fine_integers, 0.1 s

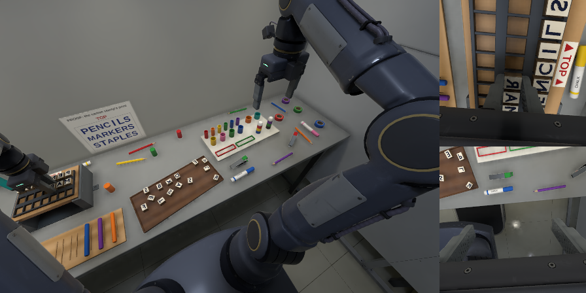R 336 -364 377, 0 0 -100, 0 -100 0, 110. L 559 376 110, 0 0 -100, 100 1 0, 23. Base. Camera 41 -36 647, 58 -30 -76, -46 -89 0
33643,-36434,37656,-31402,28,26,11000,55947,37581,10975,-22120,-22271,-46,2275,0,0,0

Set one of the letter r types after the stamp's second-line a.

33638,-36449,37676,-31402,31,4,11000,55917,37542,10895,-22155,-22311,16,0,-6,11,-1
